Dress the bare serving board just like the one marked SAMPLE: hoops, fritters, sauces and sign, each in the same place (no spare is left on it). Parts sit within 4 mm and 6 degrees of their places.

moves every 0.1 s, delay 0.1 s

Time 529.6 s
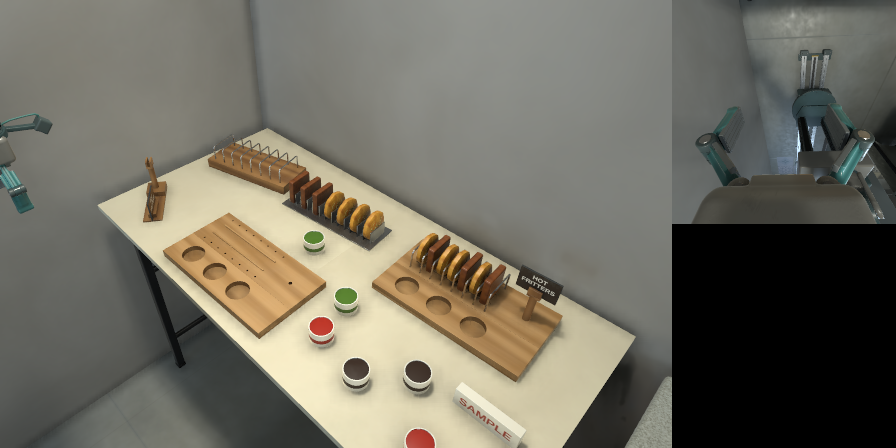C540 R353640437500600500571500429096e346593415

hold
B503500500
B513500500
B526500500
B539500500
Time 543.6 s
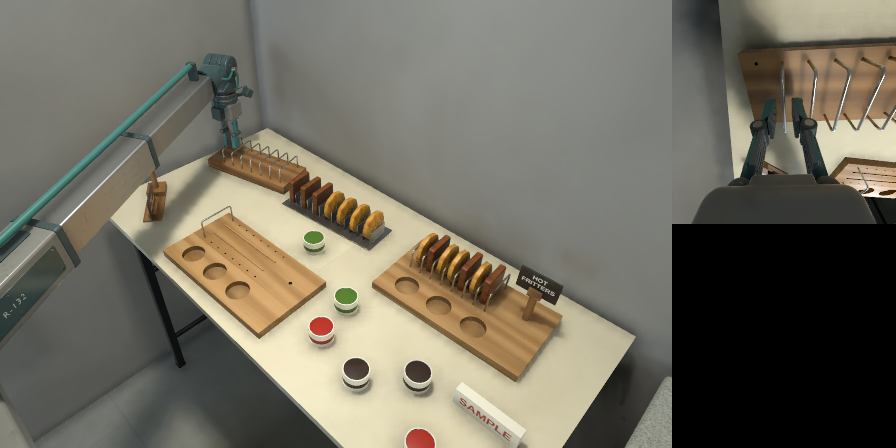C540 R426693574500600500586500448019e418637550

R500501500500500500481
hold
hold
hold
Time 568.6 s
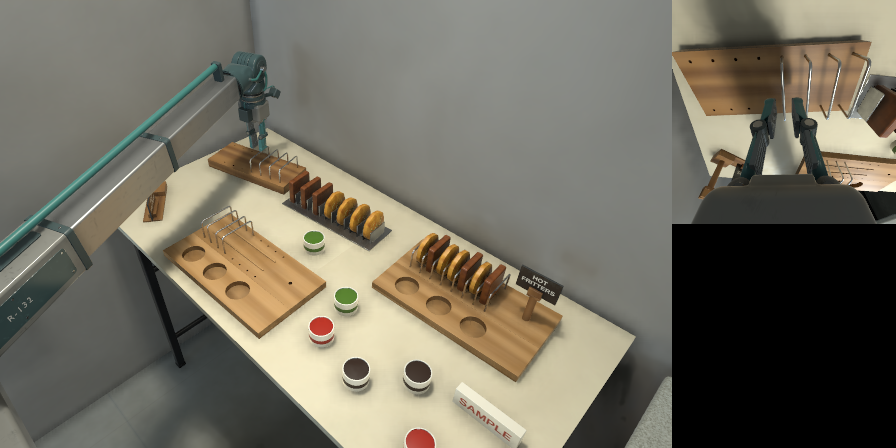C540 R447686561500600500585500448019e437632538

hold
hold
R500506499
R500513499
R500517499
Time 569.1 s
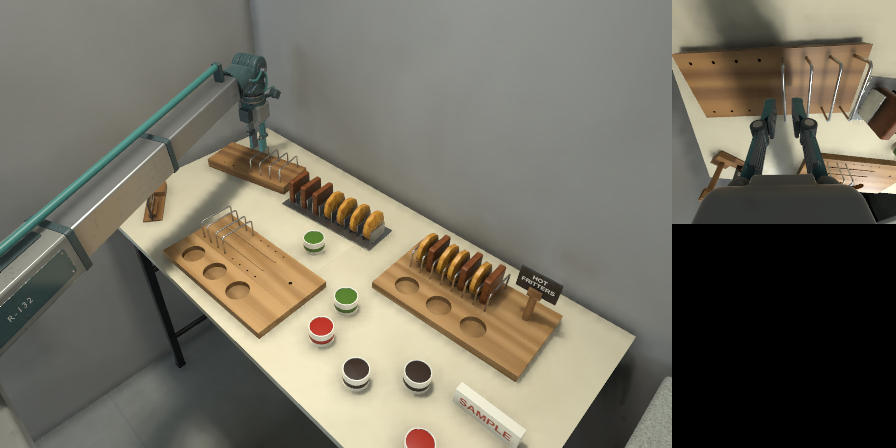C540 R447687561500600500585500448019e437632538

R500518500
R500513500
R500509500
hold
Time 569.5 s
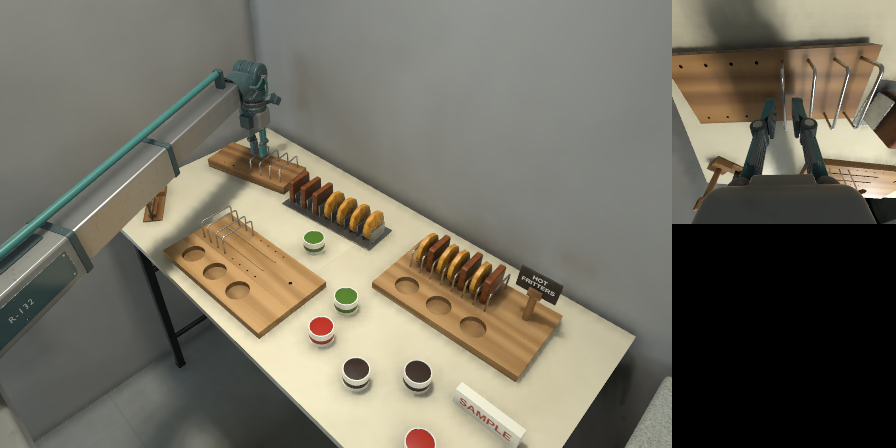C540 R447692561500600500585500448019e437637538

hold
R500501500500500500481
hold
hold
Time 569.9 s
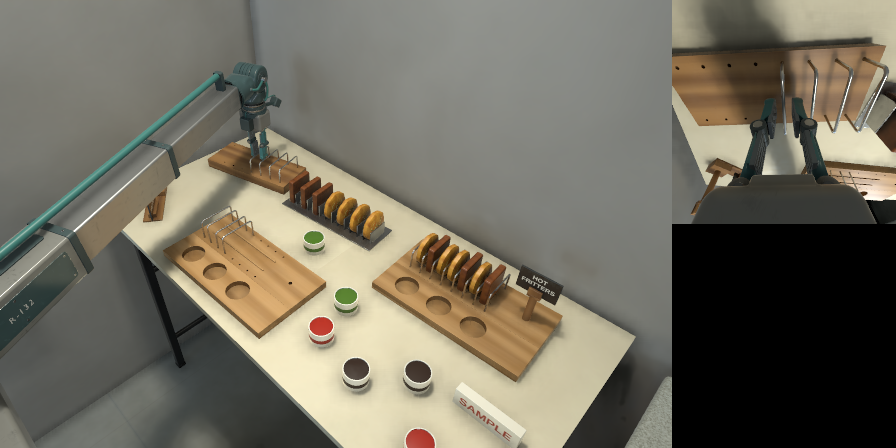C540 R447693561500600500585500448019e437638538

hold
hold
hold
R500498500
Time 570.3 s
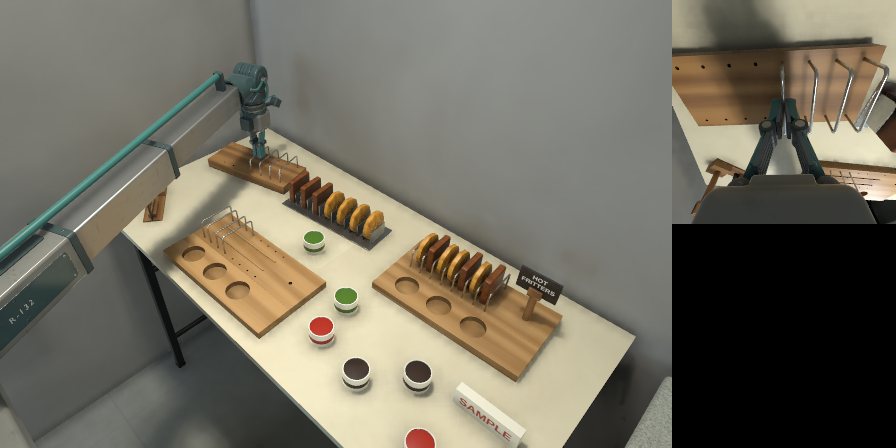C540 R447693561500600500585500448003e437638538

R500487500
R500473499
R500456497
R501445492
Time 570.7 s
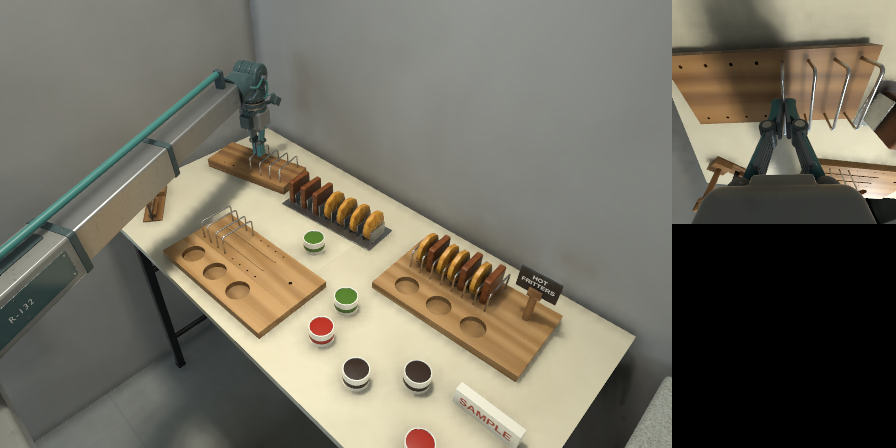C540 R447690561500600500585500448003e437635538

R501445477500501500500
R501454459500503500500
R501470441500504500500
R501484430500505500500
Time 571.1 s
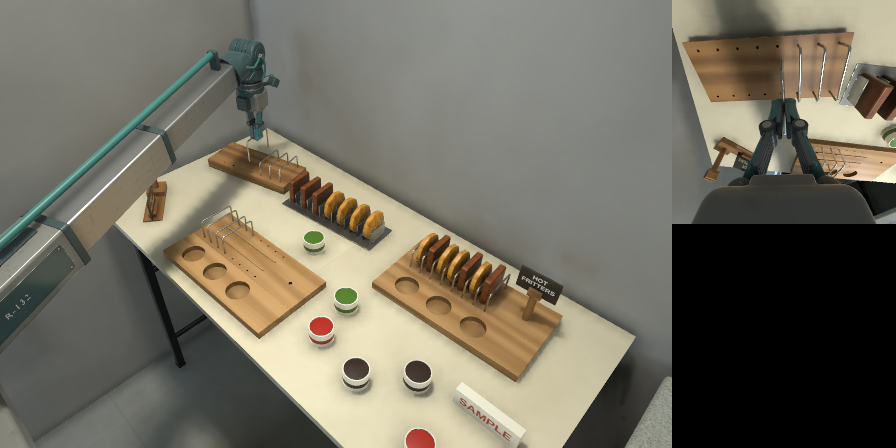C540 R448675556500600500585500447003e438621533

R501494424500505500500
R502498422500506500500
R501499421500506500500
R501500421499506500500
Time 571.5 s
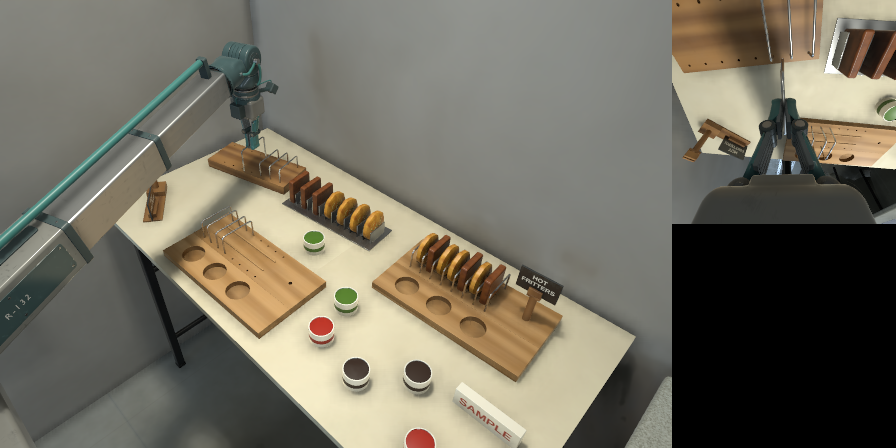C540 R448671534500600500582500443003e437618511

R502500421499505500500
R501500421499505500500
R502500421500505500500
R501500421500506500500
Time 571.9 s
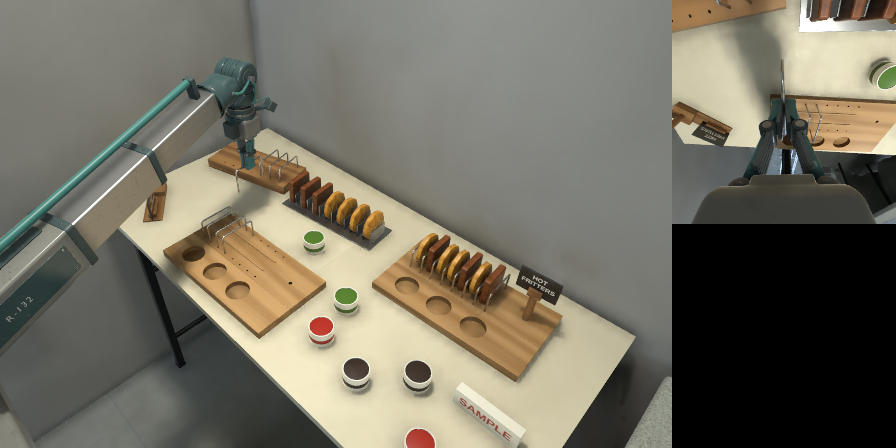C540 R448671510500600500578500438003e436618488

R502501421500506500500
R501505423499506500500
R501521433499505500500
R501539447
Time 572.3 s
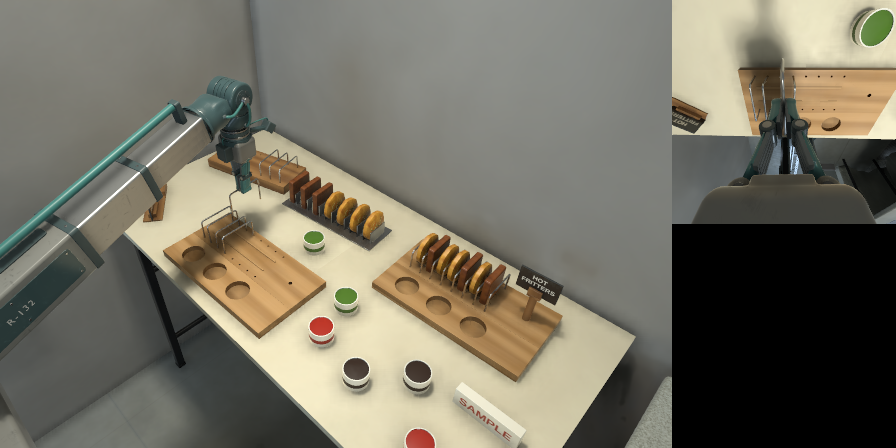C540 R449671486500600501575500433003e435619465

R501548466
R500546482500501500500
R500532492
hold
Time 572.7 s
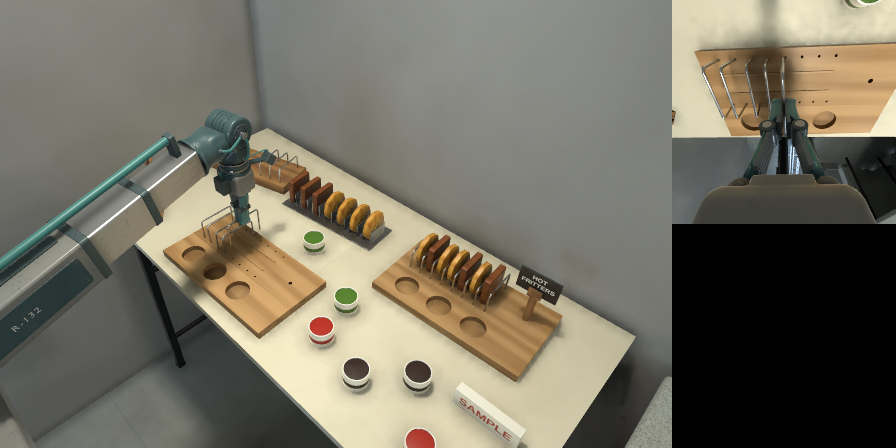C540 R449683472500600500573500431003e434630452

hold
hold
hold
hold
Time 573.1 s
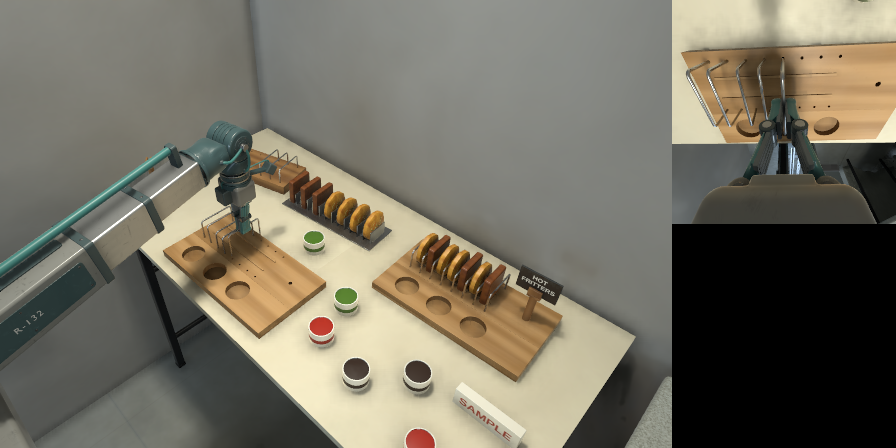C540 R449687471500600500572500431003e434634451

R500504500
R500508499
R500510499
R499511499
R499511500
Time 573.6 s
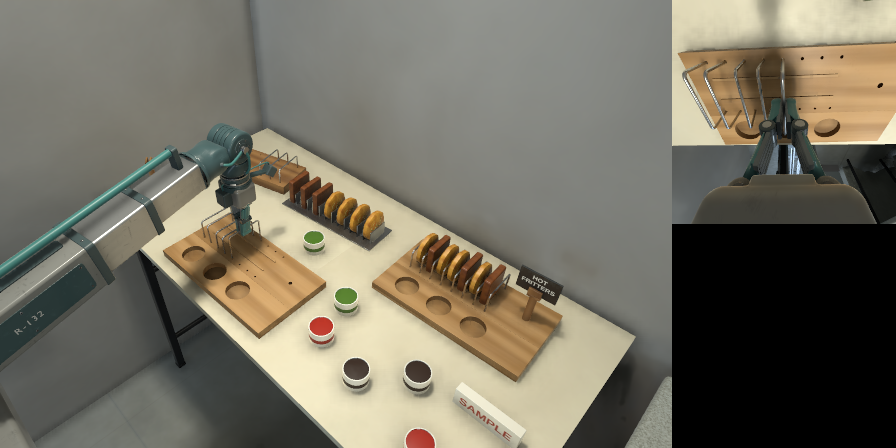C540 R449689471500600500572500431003e434635451

R500512500
R500509500
R500506500
hold
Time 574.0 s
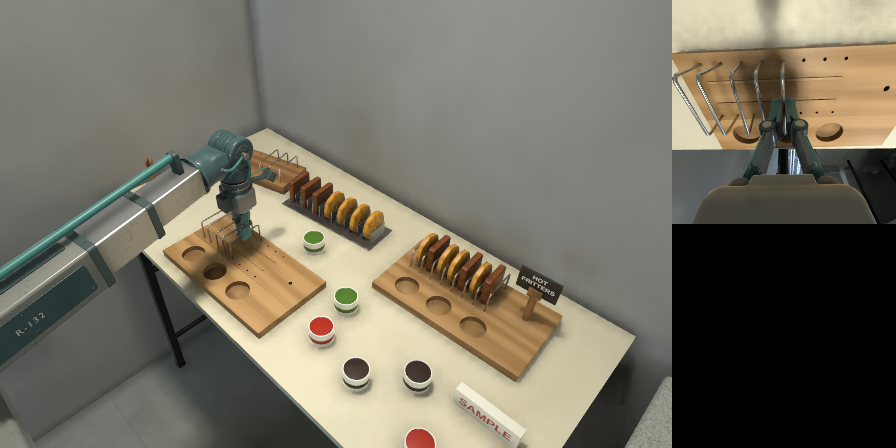C540 R449693471500600500572500431003e434638451

hold
R500501500500500500513
hold
hold
hold
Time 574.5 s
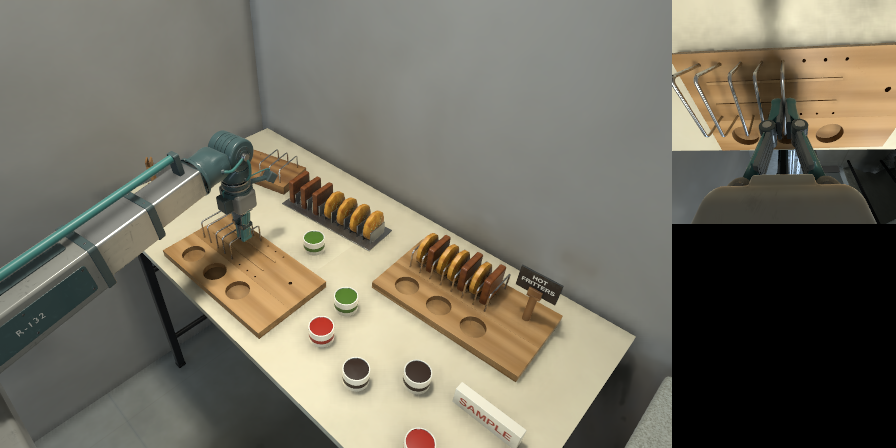C540 R449693471500600500572500431005e434638451

hold
hold
R500498500
R500487500
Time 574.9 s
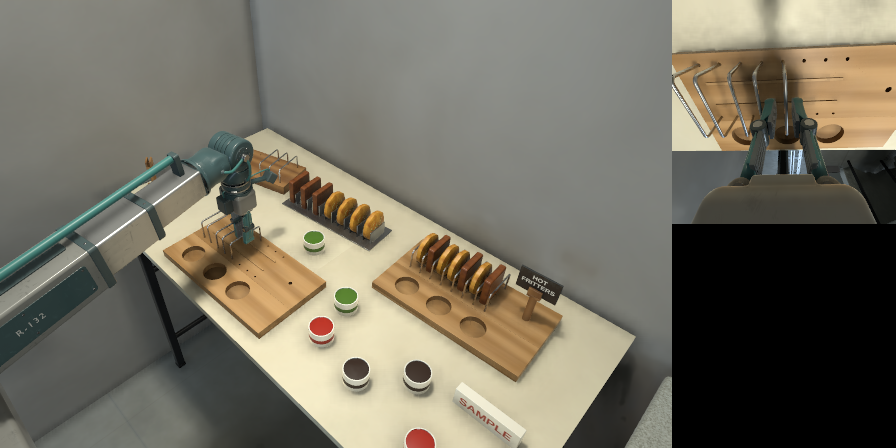C540 R449693471500600500572500431019e434639451

R500474502
R501462509
R501457520500499500500
R503464538500497500500
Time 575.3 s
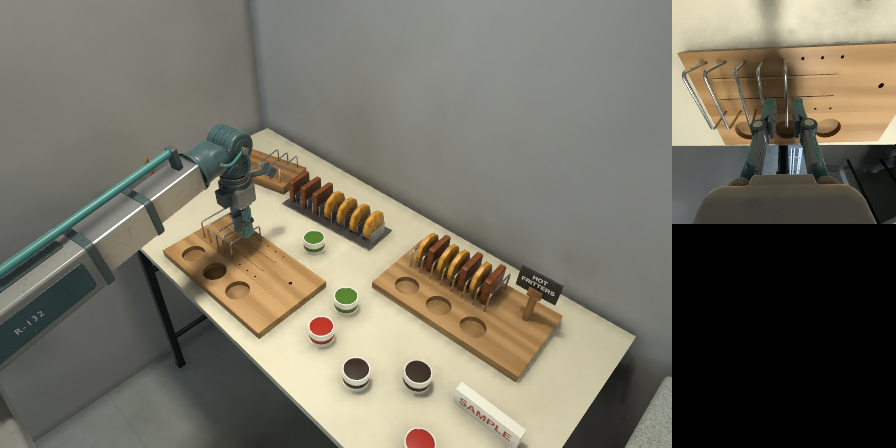C540 R449687472500600500572500431019e434634452

R504476554500496500500
R505488565500495500500
R504496571500495500500
R504500572500495500500
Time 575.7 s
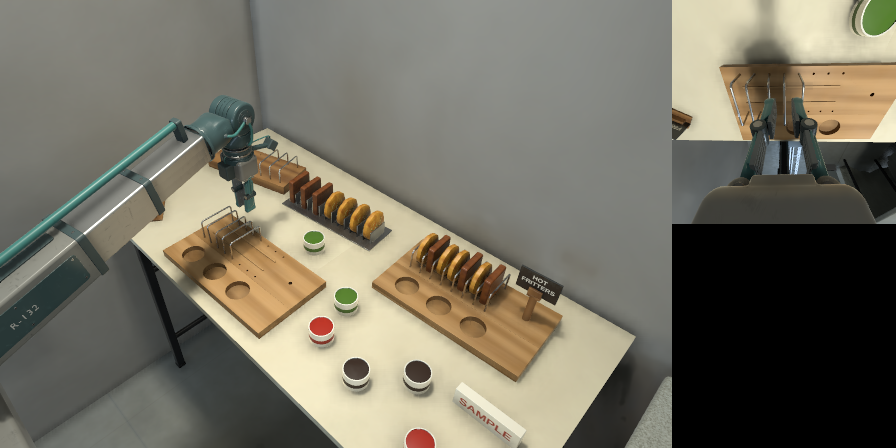C540 R450678485500600500575500434019e436626465

R504502572500495500500
R505503572500495500500
R505504572500494500500
R505504573500494500500
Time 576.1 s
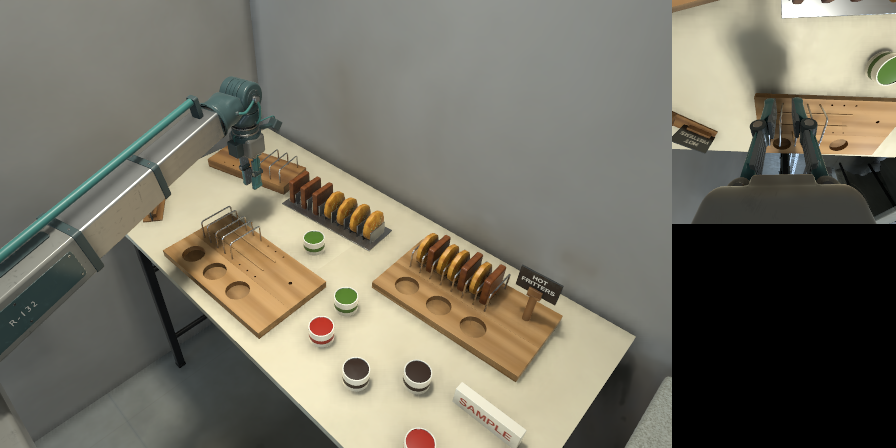C540 R451678507500600500578500438019e439625486

R505504573500494500500
R504505573501495500500
R504507572501495500500
R504510571501495500500
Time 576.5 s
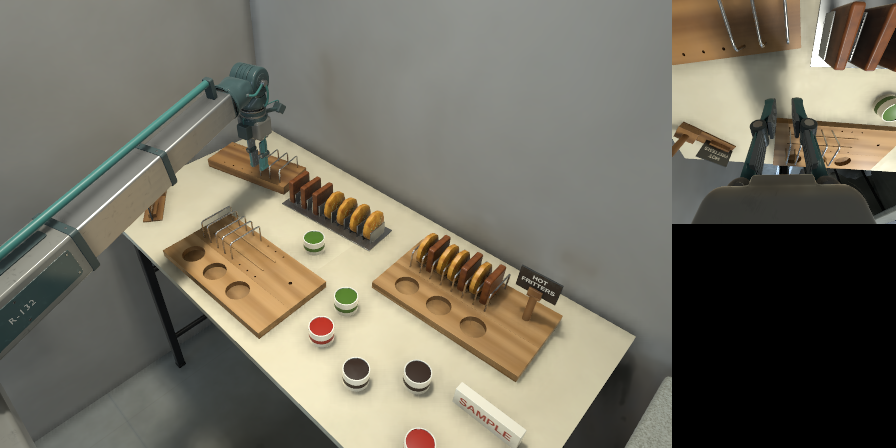C540 R453680529500600499582499442019e441626508

R504513569500495500500
R504516557500496500500
R503518543500497500500
R502514525
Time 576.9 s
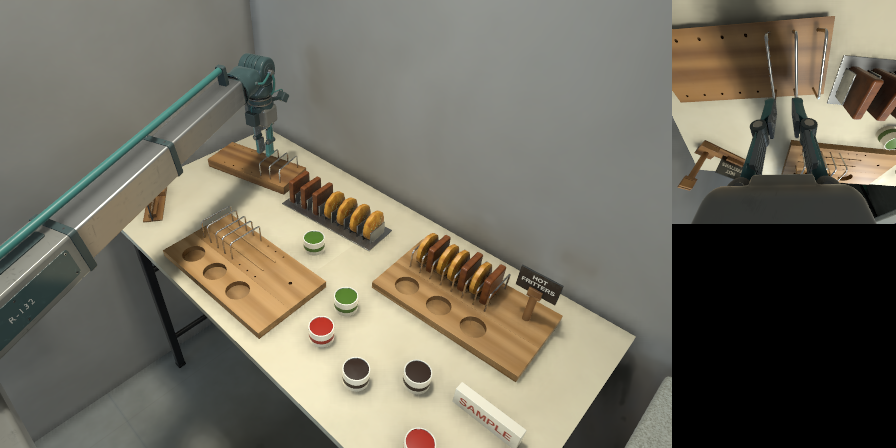C540 R454683550500600499585499447019e443629528

R500509513
hold
hold
hold
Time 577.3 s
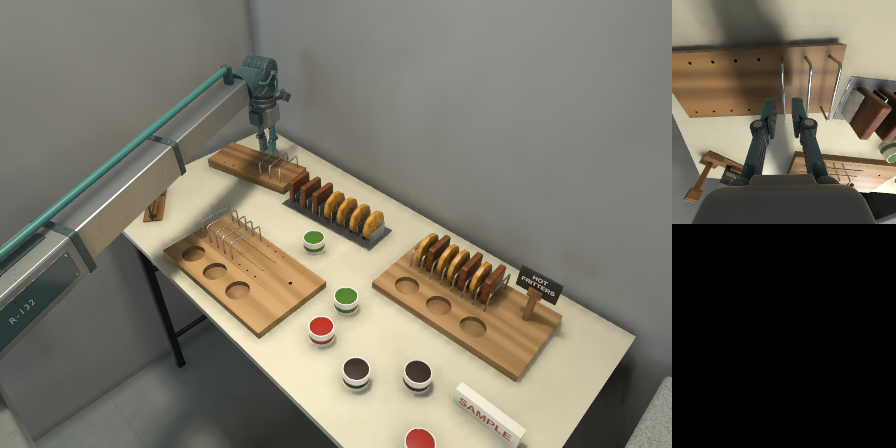C540 R455687556500600500585500448019e444632534

hold
R500506499
R500513499
R500517499
R500518500
